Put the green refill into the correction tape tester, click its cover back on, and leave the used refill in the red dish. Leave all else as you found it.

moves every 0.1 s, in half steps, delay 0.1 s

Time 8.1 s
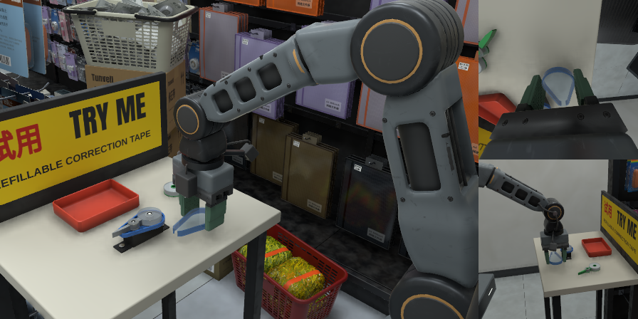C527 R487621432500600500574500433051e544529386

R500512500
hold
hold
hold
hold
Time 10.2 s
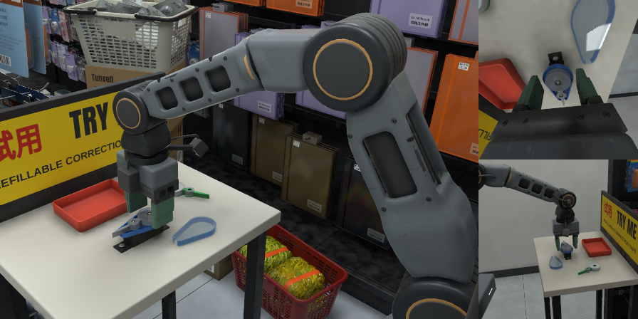C527 R464616428500600500574500433058e532534388

hold
R500500500500500500472
hold
hold
hold
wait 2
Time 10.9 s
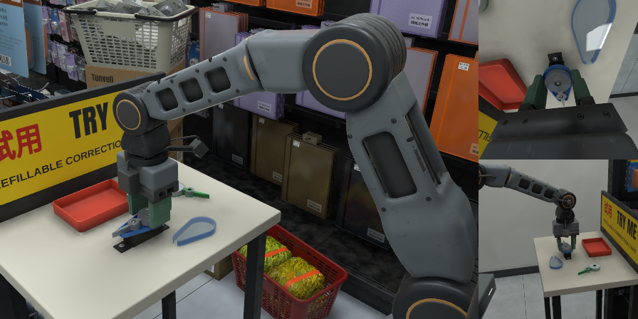C527 R464616428500600500574500433042e532535388

hold
hold
R502480500
R502462500
R500462500
R498470502
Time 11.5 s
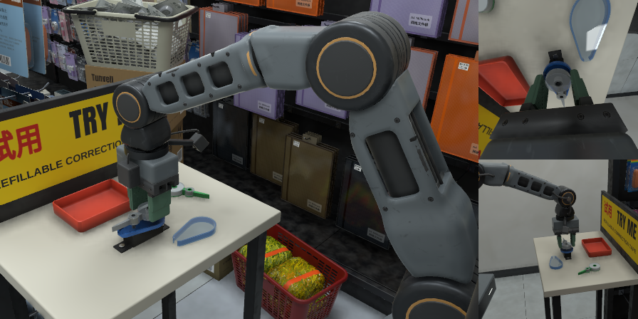C527 R465612428500600500574500433041e534534387

R500484500
hold
R500500500
hold
R496500504
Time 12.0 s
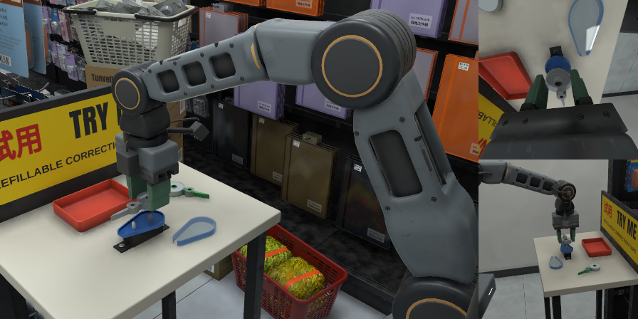C527 R464608428500600500574500433041e534533387

R480500518
R461504536
R441506554
R428506563
R428510565500502502500
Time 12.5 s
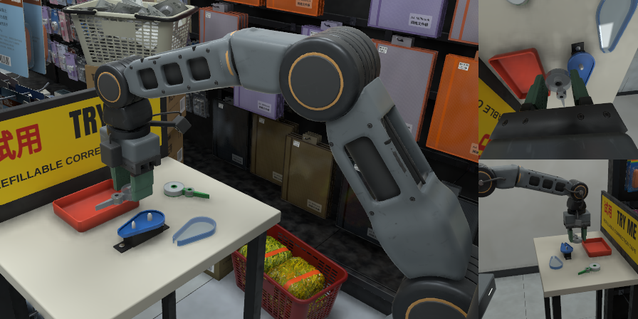C527 R454609437501600500575499433041e527539393

R436512561
R454518543
R472524523
R487514511
R496504504
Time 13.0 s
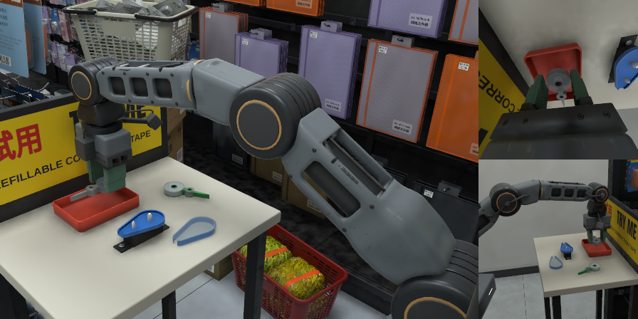C527 R441614449500600500574500433041e513557403

hold
hold
hold
R500522500
R500544500
R500544500
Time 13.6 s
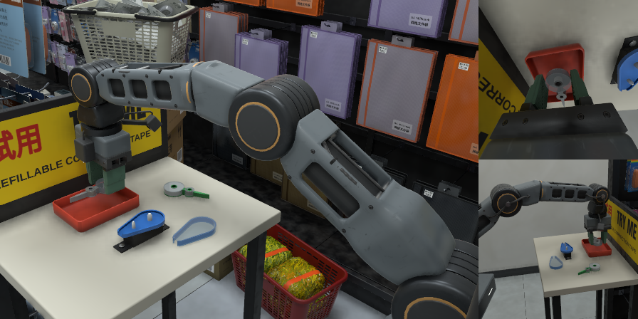C527 R441615449500600500574500433041e512558403

R500530500500500500510
R500514500500500500509
hold
hold
hold
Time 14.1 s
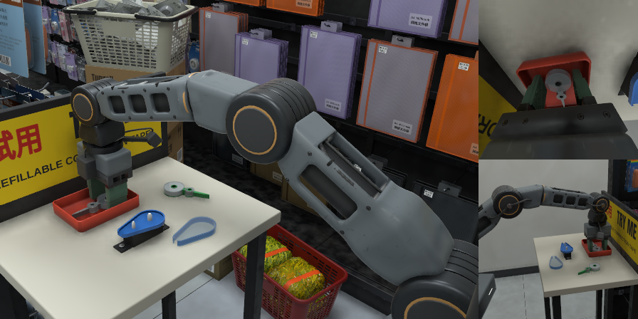C527 R441623449500600500574500433051e511559404

hold
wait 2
R500474502
R502450502500498500500
R508448503502484500500
R515462507500470500500
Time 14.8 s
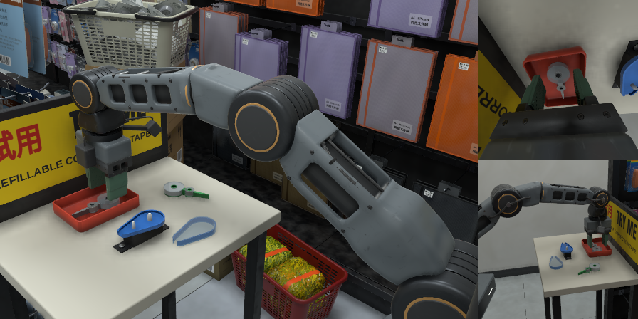C527 R441616449500600500576500435050e512558404

R519478510500466500500
R519490510500464500500
R517498508500464498500
R517500510500464498500
R519502510500464500500
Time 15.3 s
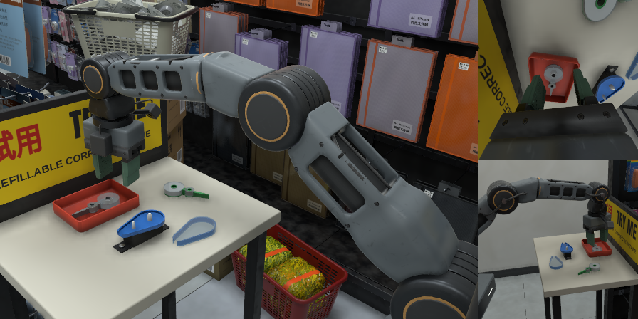C527 R446611452500600500593500463050e515555404

R521502510500464500500
R519500508500464500500
R517500508502464500503
R519502510502464500500
R519502510500466500500
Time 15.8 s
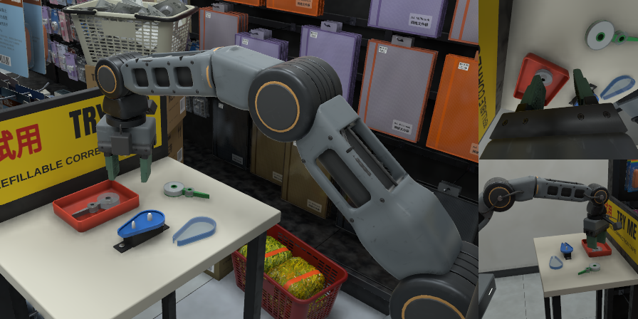C527 R451612454500600500600500498050e519551404

R519502510500466498500
R519502508500464498500
R519500508500464500500
R519500510500464500500
R519502510500464500500
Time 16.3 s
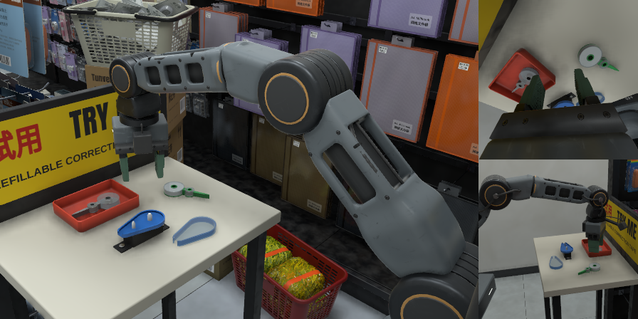C527 R457612457500600500595500532053e522549404

R517502508500464500500
R519500508500464500500
R519500510500466500500
R519502510500466498500
R519502508500464498503
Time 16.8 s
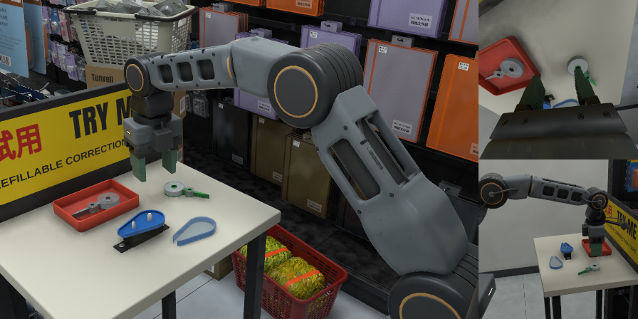C527 R462613460500600500578500563053e525547405

R519502508500464500500
R519502510502464500500
R517500510502464500500
R519500508500464500500
R519502508500466500500
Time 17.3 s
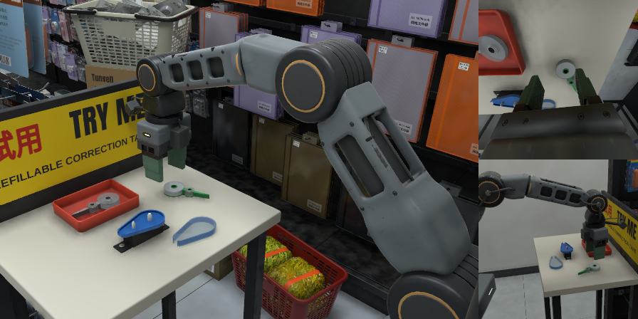C527 R467613462500600500551500586056e527545405

R515502509500470500500
R511500507500478498500
R509500505500486498500
R504500502500492500500
hold
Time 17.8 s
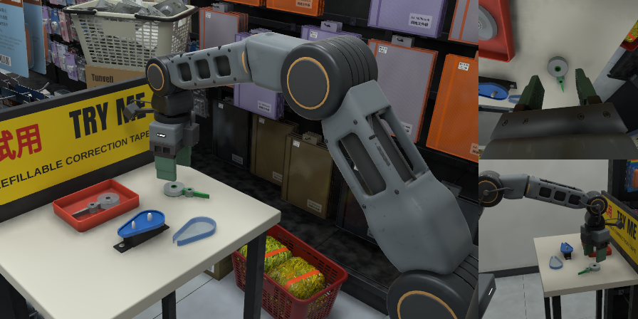C527 R470613464500600500531500595056e529544406

hold
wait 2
R500514500
R500530500
R500536500
R500534500
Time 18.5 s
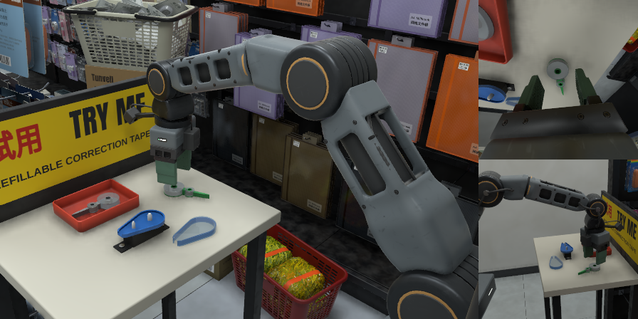C527 R470617464500600500530500595056e529545406

R500530500
R500522500
R500510500
hold
hold
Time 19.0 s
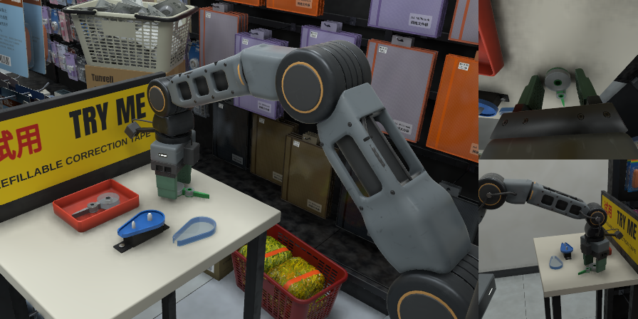C527 R470623464500600500530500595056e528546407

R500500500500500500474
hold
hold
hold
hold
hold
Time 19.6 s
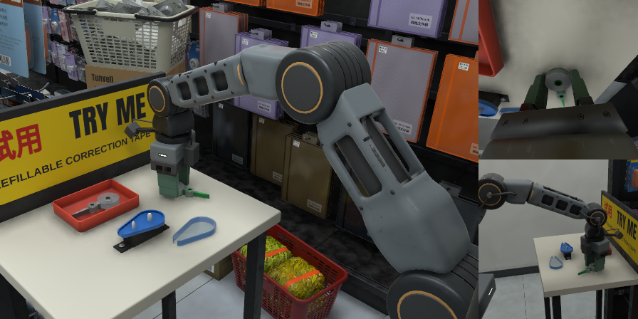C527 R470623464500600500530500595042e528546407

hold
hold
R500476500
R500452496
R498440480
R494446462
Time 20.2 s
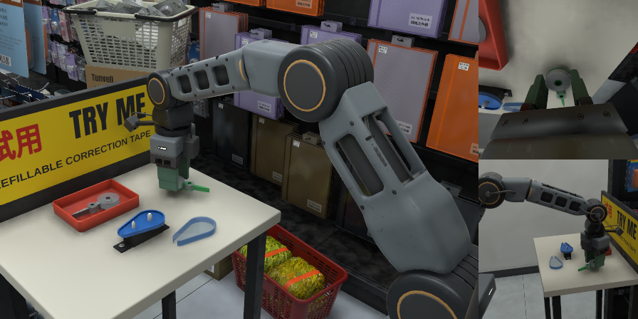C527 R470618464500600500530500595041e528545406

R494462460
R495482468
R496494482
hold
hold
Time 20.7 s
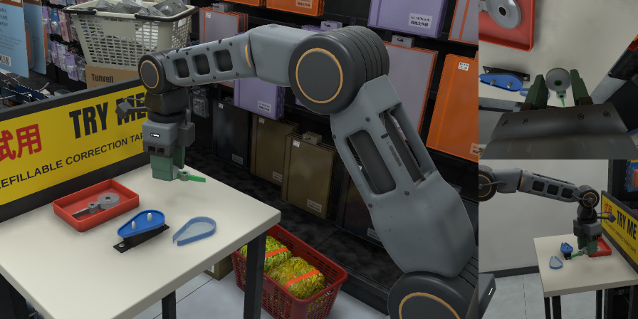C527 R469609455500600500530500595041e531540400

hold
R500500496500510500500
R499500492500520500500
R497500486500528500500
R496500482500534500500
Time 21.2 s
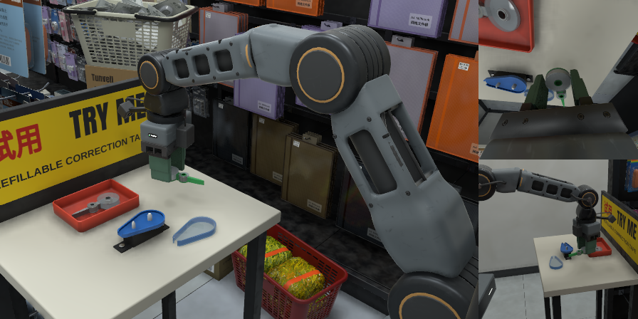C527 R469610454500600500540500592041e531540400

R496500482500536500500
R498500482500536500500
R498500482500536500500
R496500482500536502500
R496500482500536502500
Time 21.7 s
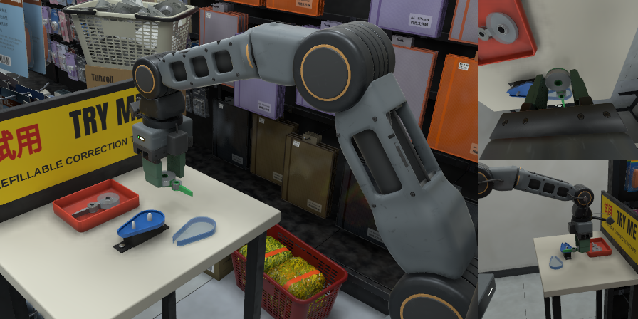C527 R468610449500600500570500572041e531538397

R498500482498536500500
R498500482498536500500
R496502484500536500500
R496500482500538500500
R496500482500538500500
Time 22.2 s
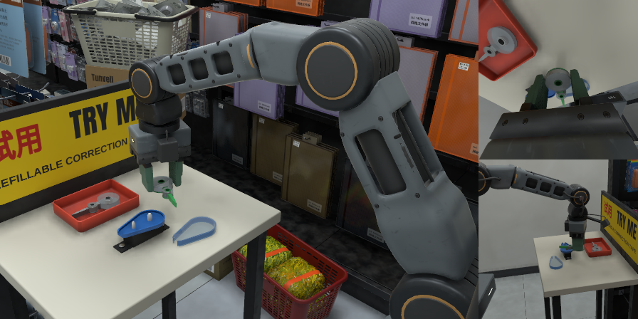C527 R467610444500600500590500543041e532537395

R498500482500536500500
R498500482500536500500
R496500482500536500500
R496500482498536500500
R496500482498536502500
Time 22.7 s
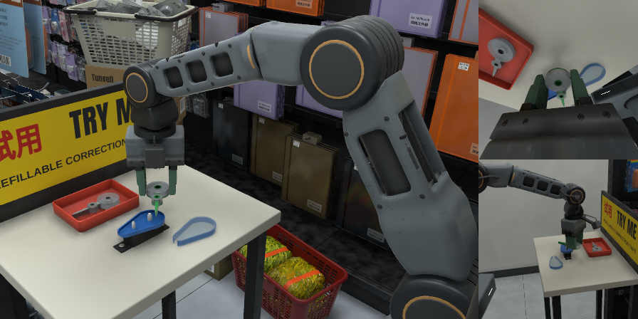C527 R466610439501600500600499508041e533536392

R498500482500536502500
R498500482500536500500
R496500482500536500500
R496500482500536500500
R498500482500536500500
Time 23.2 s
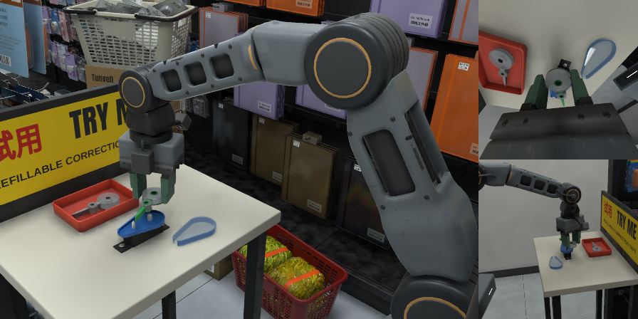C527 R465610434500600500596500473041e533535390

R498500482500536500500
R496500482498536500500
R496500484498534500500
R499500486500532500500
R499500488500524500500
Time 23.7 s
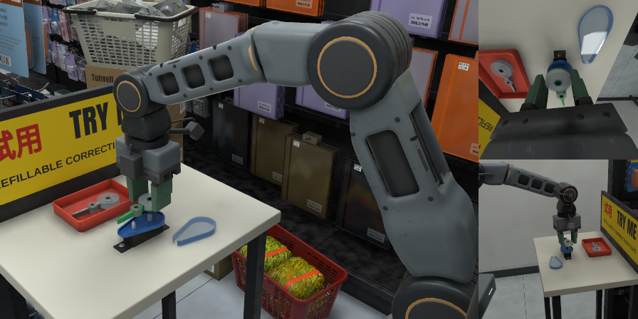C527 R464610429500600500581500442041e534534388

R497500492500516500500
R498500496500508500500
R500500498
hold
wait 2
R500508500
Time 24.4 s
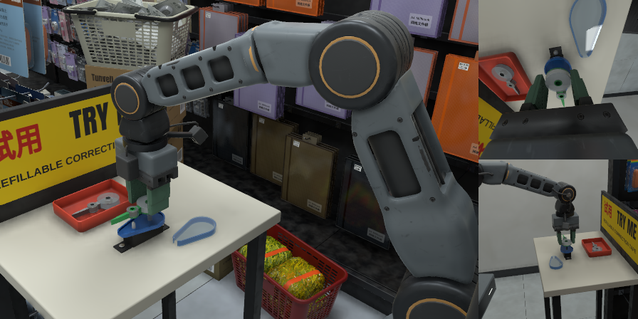C527 R464610428500600500575500434041e534534387

R502516500
R500516500
R500514502
R500514500
R500512500
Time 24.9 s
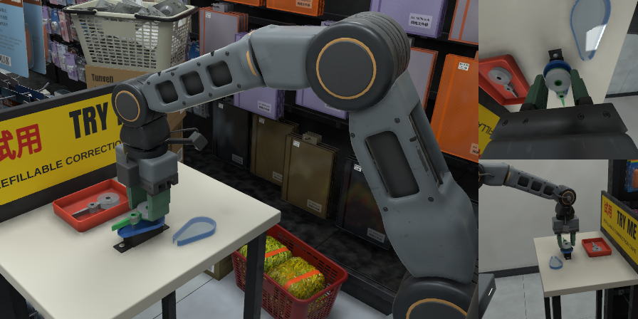C527 R464614428500600500575500434041e533534388

R500512500
R500512500
hold
R500502500
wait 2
R500502500500502502510
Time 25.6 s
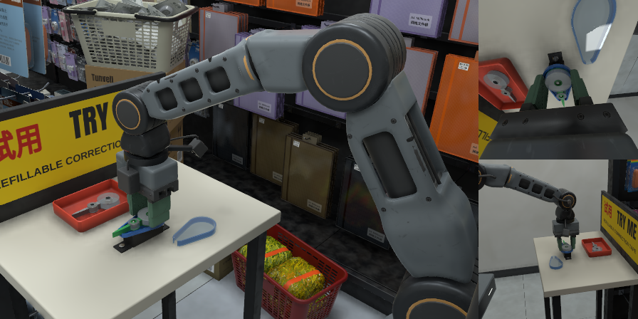C527 R464616428500600500575500434041e532535388

hold
R500504500500500500500
hold
hold
hold
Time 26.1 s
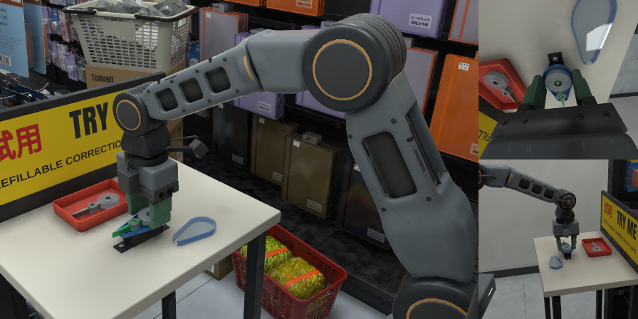C527 R464617428500600500575500434051e532535388

hold
hold
R502476500
R510458501500500500505
R541470508
R570496515500500500512
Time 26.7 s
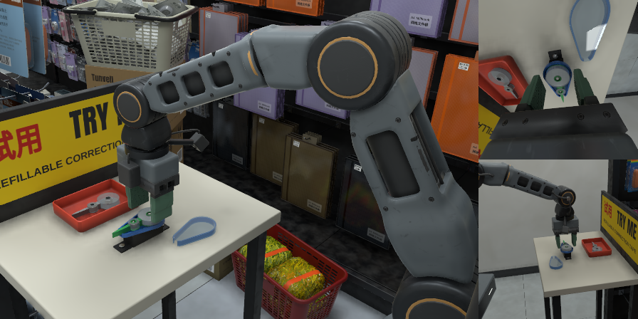C527 R465612428500600500575500434051e534533387

R582510516
R576516513500502500515
R555514511
R537508506500500498500
R518504502
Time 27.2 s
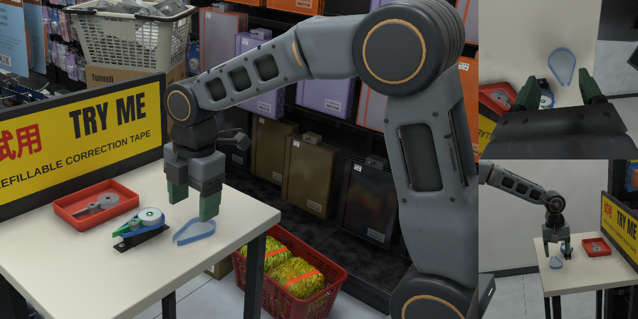C527 R484614431499600500574501433066e546528384

hold
hold
hold
hold
R500514500
R500530500
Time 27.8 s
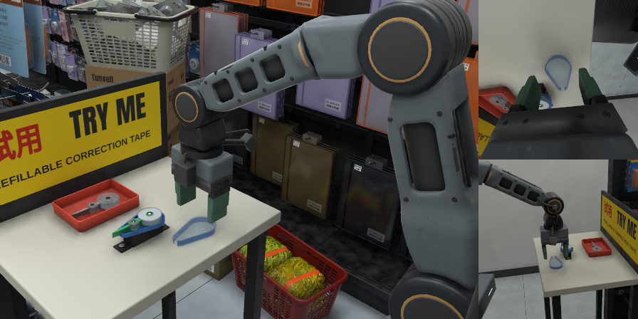C527 R486614432500600500574500433066e547528384

R500536500
R500536500
R502530500
R500520500
R500510500
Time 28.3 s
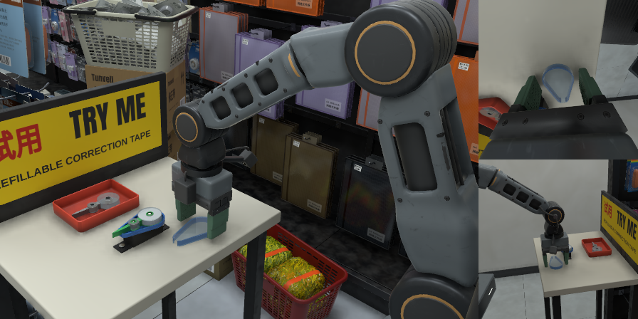C527 R486623432500600500574500433066e544529386

hold
hold
R500498500500500500474
hold
hold
hold
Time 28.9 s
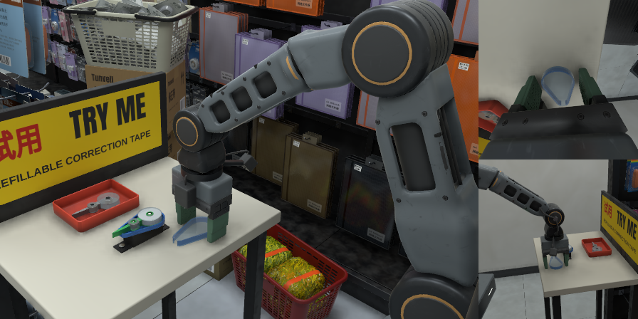C527 R486624431500600500574500433066e543530387

hold
hold
hold
hold
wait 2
R500482500
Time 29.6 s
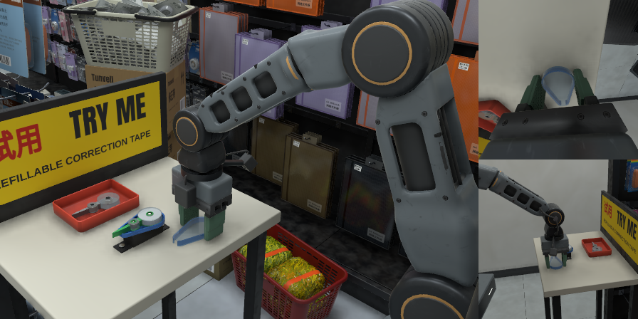C527 R486624431500600500574500433051e543530387

R500460500
R500446500
R496442500
R492454499
R490470497
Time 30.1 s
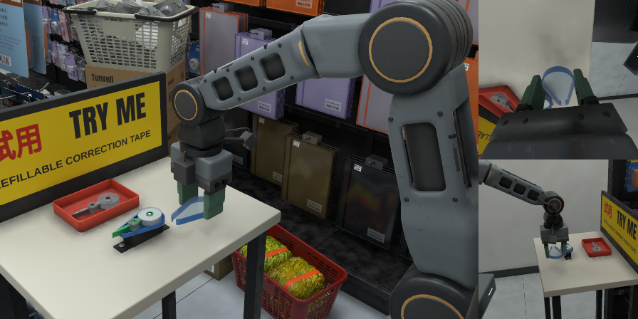C527 R486612432500600500574500433051e547528384

R492486499
hold
hold
hold
R476502496
R447504491
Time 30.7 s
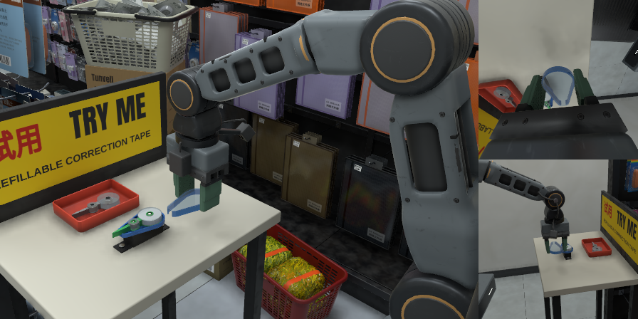C527 R484609431500600500574500433051e547528383

R426506487
R422504485
R437504488
R459504492
R482500498
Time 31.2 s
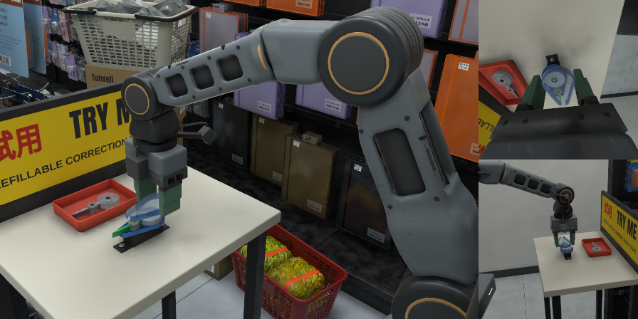C527 R467611428501600500574499433051e535533387

hold
R500500500
hold
hold
R500508500
R500518500500498500500
